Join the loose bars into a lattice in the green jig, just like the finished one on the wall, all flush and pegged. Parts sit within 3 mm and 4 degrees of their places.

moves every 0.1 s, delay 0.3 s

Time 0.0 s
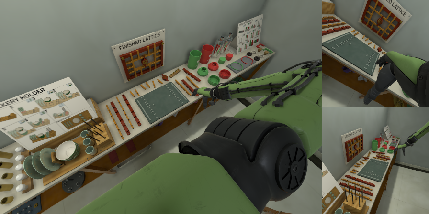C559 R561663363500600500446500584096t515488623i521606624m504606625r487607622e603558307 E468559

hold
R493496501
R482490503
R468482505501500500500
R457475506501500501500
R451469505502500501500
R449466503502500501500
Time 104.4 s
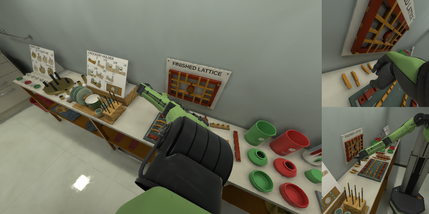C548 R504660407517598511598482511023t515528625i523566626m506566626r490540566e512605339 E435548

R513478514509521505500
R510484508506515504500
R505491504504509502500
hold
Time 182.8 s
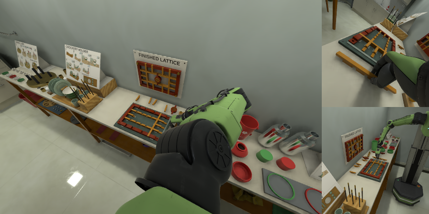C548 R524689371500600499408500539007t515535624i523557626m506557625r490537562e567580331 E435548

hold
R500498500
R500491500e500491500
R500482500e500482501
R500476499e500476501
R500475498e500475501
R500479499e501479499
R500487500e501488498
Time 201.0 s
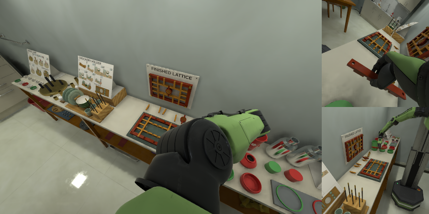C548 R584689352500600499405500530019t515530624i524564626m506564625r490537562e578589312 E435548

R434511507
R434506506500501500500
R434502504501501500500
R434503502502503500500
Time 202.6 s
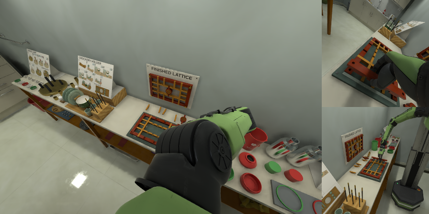C548 R521700356496600502410495543018t515530624i524564626m506564625r490537562e572592318 E435548

R501500500500500499500
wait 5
R500502500
R500508500e500509500
R499515500e500515500
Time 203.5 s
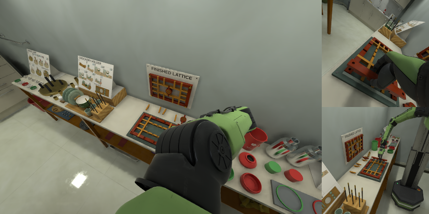C548 R521700356496600502410496543018t515530624i524564626m506564625r490537562e572592318 E435548

R499516500e500517500
R499511501e500512500
hold
hold
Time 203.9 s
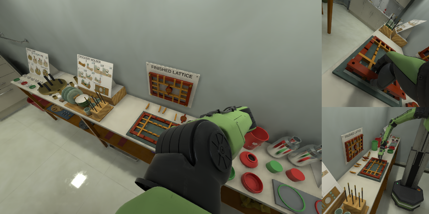C548 R521700356496600502410496543018t515530624i524564626m506564625r490537562e572590318 E435548

R500499499
hold
hold
R500501500
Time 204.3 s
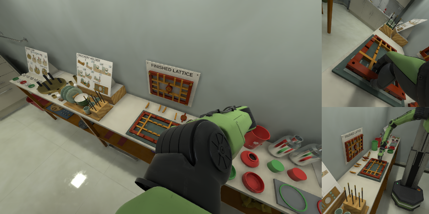C548 R521699356496600502410496543018t515530624i524564626m506564625r490537562e572591318 E435548

R500504500e500505499
R500506500e500507500
R500505500
hold
hold
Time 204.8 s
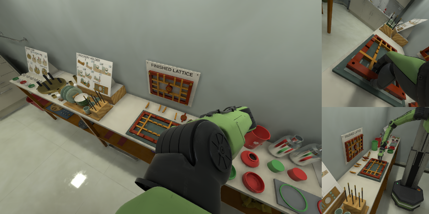C548 R521700356496600502410496543018t515530624i524564626m506564625r490537562e572591318 E435548

hold
Rt501511497i499494498m500495498r500499501
Rt500501500i500499500m500499500r500500501
Rt500499500i500501500m500501500r500501500
Rt500498500i500503500m500502500r500501499
Rt500497500i500504500m500504500
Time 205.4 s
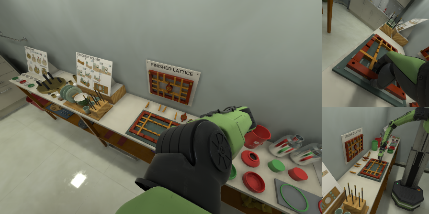C548 R521700356496600502410496543021t515529624i524565626m506565625r490536563e572592318 E435548

Rt500494500i500508500m500507500r500500501
Ri500505500m500505500r500501502
Rr500502503
Rr500502502
hold
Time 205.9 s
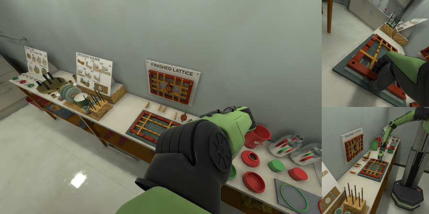C548 R521700356496600502410496543031t514524624i524571626m506571625r490537563e572592318 E435548

Rr500501501
hold
R500496500499500500500
R500490501497499499500
R499484501495498497500
R499480501493498496500
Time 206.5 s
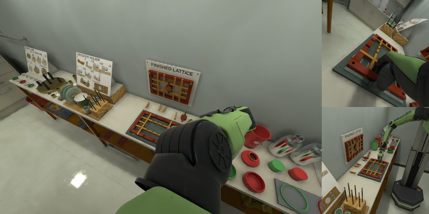C548 R521700356496600502410496543035t514522624i524572626m506572625r490540566e572592318 E435548

R500482506494497496500
R501487516498497498500
R503490530503497498500
R506489544507496498500
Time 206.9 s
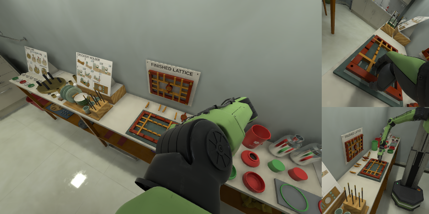C548 R521694356500600496409502541035t514522624i524572626m506572625r490540566e571583325 E435548

R507485552509495498500
R508482554509495498500
R509480553510496498500
R509478552510496498500
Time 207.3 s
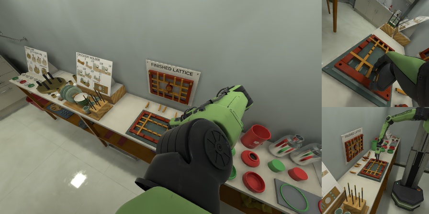C548 R522689368503600499407504537035t514522624i524572626m506572625r490540566e567578332 E435548

R510475551511496498500
R510473550511497498500
R509475543511498498500
R506481530508498498500
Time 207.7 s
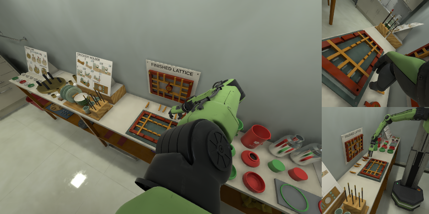C548 R526680391506599512405502531035t514522624i524572626m506572625r490540566e561575338 E435548

R504489516505499499500
R502495507
hold
hold
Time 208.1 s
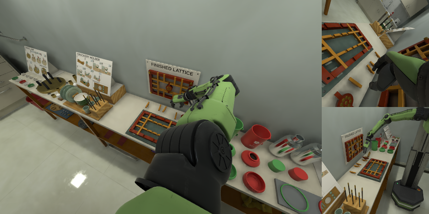C548 R530670409508596526404500527035t514522624i524572626m506572625r490540566e557573341 E435548

hold
R500504499
R500510499e500510500
R500518500e500518500
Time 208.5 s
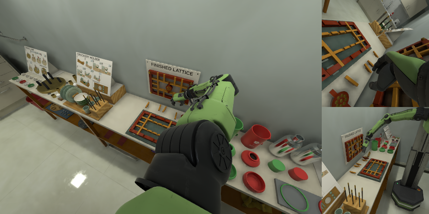C548 R530668411508596528404500527035t514522624i524572626m506572625r490540566e557573341 E435548

R500525500e501524499
R500530501e502528497
R499527501e501526498
R499525501e501524499
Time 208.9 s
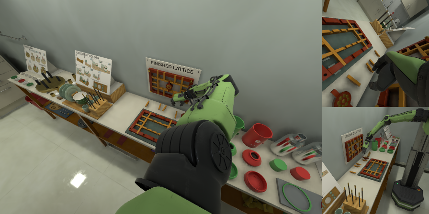C548 R530669411508596528404500527035t514522624i524572626m506572625r490540566e557572341 E435548

R499524501e500523500
R500524501e500523500
R500521502e499521501
R500516502e498516503
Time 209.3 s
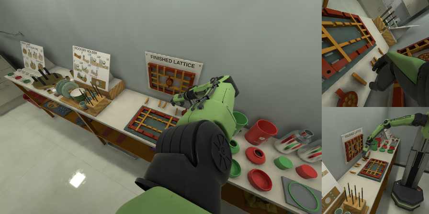C548 R530670411508595529404500527035t514522624i524572626m506572625r490540566e557573341 E435548

hold
hold
hold
R500500498
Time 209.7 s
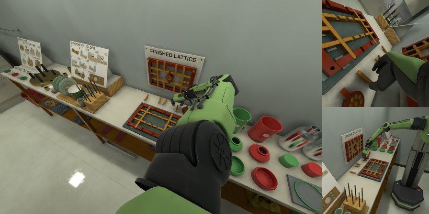C548 R530669411508596528404500527035t514522624i524572626m506572625r490540566e557572341 E435548

hold
Rt501503500i500495500m500496500
Rt501505500i500494500m500495500
R500501499m500495500
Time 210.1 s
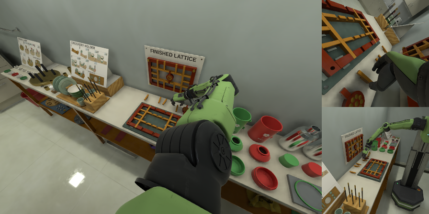C548 R530669411508596528404500527035t514522624i524572626m506572625r490540566e557573341 E435548

Rt500505499i499496499m500498499
Rt500501500i500499499m500498500
Rm500499500
Ri500501500
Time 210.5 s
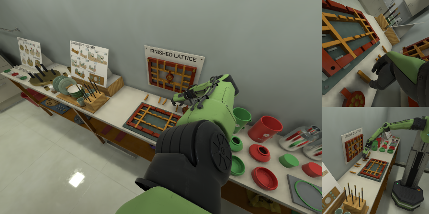C548 R530669411508596528404500527025t515527624i524566626m506567625r490540566e557573341 E435548

hold
R500504499e500504500
R500512499e500512500
R500520500e500519500
R500521501e499521501
R500517501e499517501
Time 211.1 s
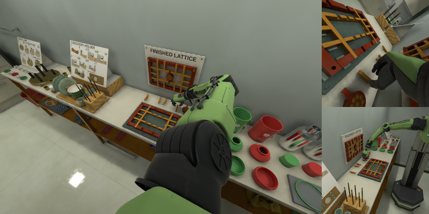C548 R530669411508596528404500527023t515527624i524566625m506566625r490540566e557572341 E435548

R500508500
hold
hold
hold
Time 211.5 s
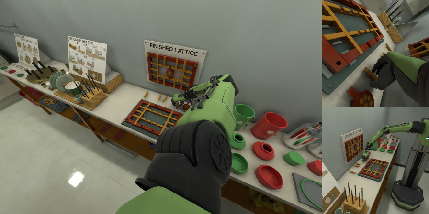C548 R530669411508596528404500527023t515527624i524566625m506566625r490540566e557572341 E435548

hold
Rt500503500i500498500m500497500
R500500500t500505500i500496500m500495500
Rt500505500i500496500m500495500
Rt500504500i500496500m500495500
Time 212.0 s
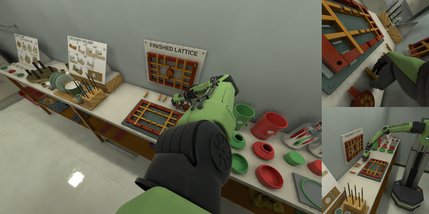C548 R530669411508596528404500527023t515527624i524566625m506566625r490540566e557573341 E435548

Rt500504500i500496500m500495500
Rt500504500i500496500m500495500
Rt500502500i500496500m500495500
Rt500503499i500499500m500498499
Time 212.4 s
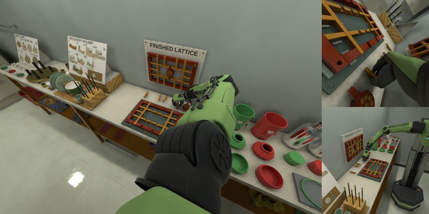C548 R530669411508596528404500527012t515533624i524561625m506559625r490540566e557573341 E435548

Rt501511496i499496498m500496497r500501498
Rt502518493i499493497m499493495r500500497
Rt502520492i498491496m499491495r500500497
Rt501519493i498491497r500500497
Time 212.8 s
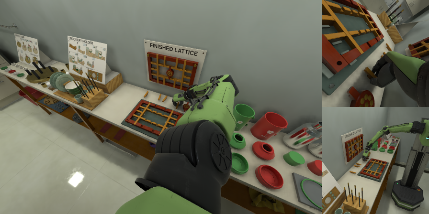C548 R530669411508596528404500527009t515533625i524558626m506557626r490540566e557573341 E435548

Rr500500497
Rr500500497
Rr500500497
Rr500498501
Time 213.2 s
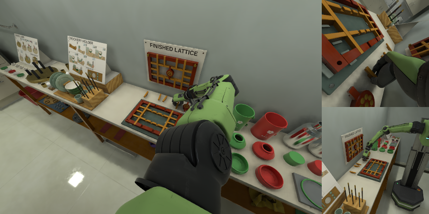C548 R530669411508596528404500527007t516536624i523558625m506557625r490540562e557573341 E435548

hold
hold
Rr500498502
hold
hold
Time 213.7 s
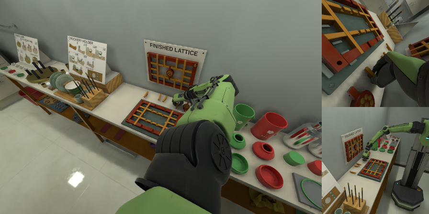C548 R530669411508596528404500527007t515536624i523558625m506557625r490538561e557573341 E435548

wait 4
R500498500
R500493500e499493501
R500485500e500485500
R500477499e499477501
R500472498e498473502
R500472499e498473502
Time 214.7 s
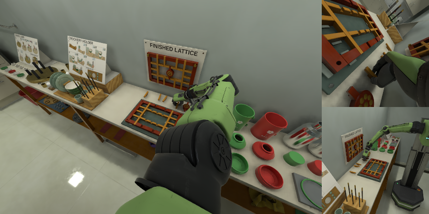C548 R530669411508596528404500527007t515536624i523558625m506557625r490537563e557573341 E435548

R500473499e499474502
R500475498e499476501
R500475498501501500500e500476501
R500476498e500477500
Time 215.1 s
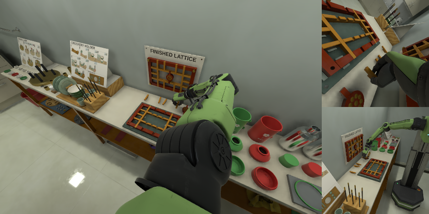C548 R530668411508596527404500526007t515536624i523558625m506557625r490537563e557572342 E435548

R500480498e501480499
R500487498e502486498
hold
hold
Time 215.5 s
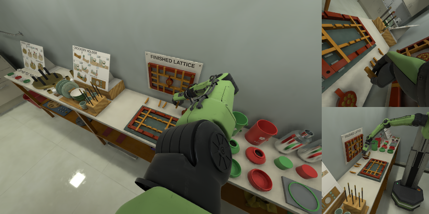C548 R530668411508596527404500527007t515536624i523558625m506557625r490537563e557572342 E435548

hold
hold
hold
R490504494
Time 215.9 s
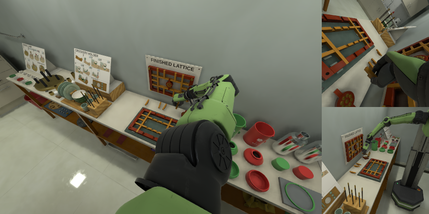C548 R530669411508596528404500527007t515536624i523558625m506557625r490537563e557573341 E435548

R480510486
R469516476499500500500
R463518467
R461518461499500500500
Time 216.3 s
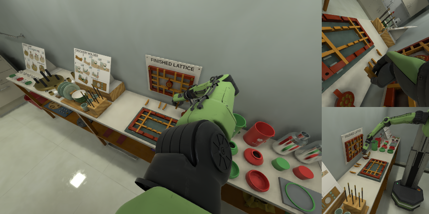C548 R529670410508596528404500527007t515536624i523558625m506557625r490537563e557573341 E435548

R463515458
R461509457
R460504457500500501500
R461500456500501501500
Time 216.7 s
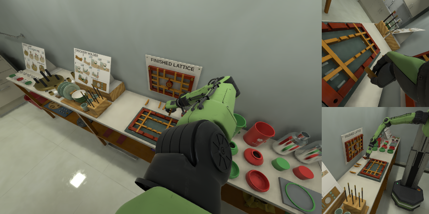C548 R515677397508596527404501527007t515536624i523558625m506557625r490537563e559574340 E435548

R465499454500502502500
R472505451500503503500
R480511451499503503500
R488511462499503502500
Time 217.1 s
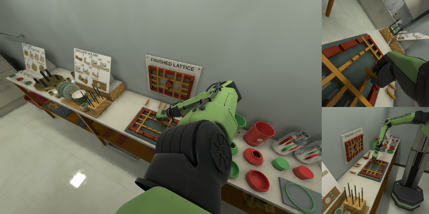C548 R499680379508596527404500528007t515536624i523558625m506557625r490537563e561578337 E435548

R493508477499502502500
R496505490
R499503495
hold
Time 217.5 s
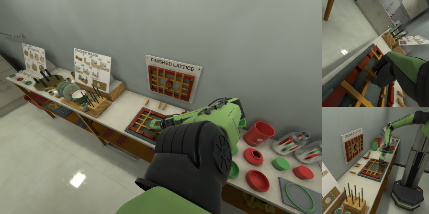C548 R490683360506596526406497533007t515536624i523558625m506557625r490537563e565591326 E435548

hold
hold
R500500500
hold
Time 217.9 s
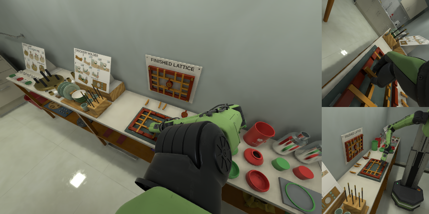C548 R489684357505597526406496533007t515536624i523558625m506557625r490537563e566594323 E435548

hold
R500500500500501499500
R501500500
hold
hold
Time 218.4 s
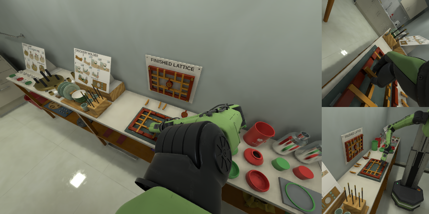C548 R489684357505597526406496533007t515536624i523558625m506557625r490537563e566594323 E435548

hold
hold
R500500499
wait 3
R500502500
R500508500e500508500
R499513500e500513501
